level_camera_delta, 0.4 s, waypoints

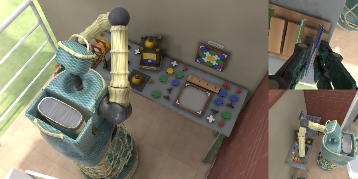R -457 1619 1185, 0 100 0, -50 0 -87, 14. Base. Camera 1678, -5 87 49, 100 6 0

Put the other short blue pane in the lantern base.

R499500499500500500486 B500500500
